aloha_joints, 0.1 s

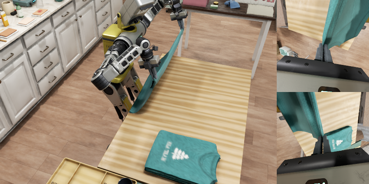R joints 102 83 -62 130 -77 106 -42, 329 -320 1122, 34 1 -94, 94 1 34, 4. L joints 137 82 -99 132 -75 101 -38, 324 306 1122, 34 0 -94, -94 -1 -34, 4. Torso joints 401. Base. Camera 705 -1497 2048, -29 71 -64, 93 37 -1
[2.396, 1.429, -1.721, 2.309, -1.303, 1.766, -0.662, 0.03, 1.782, 1.450, -1.088, 2.271, -1.347, 1.842, -0.735, 0.04, 0.401, 0.000, 0.000, 0.000]

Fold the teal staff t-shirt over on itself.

[2.400, 1.433, -1.718, 2.314, -1.303, 1.769, -0.660, 0.00, 1.784, 1.454, -1.086, 2.276, -1.345, 1.843, -0.734, 0.00, 0.401, 0.032, 0.000, 0.000]
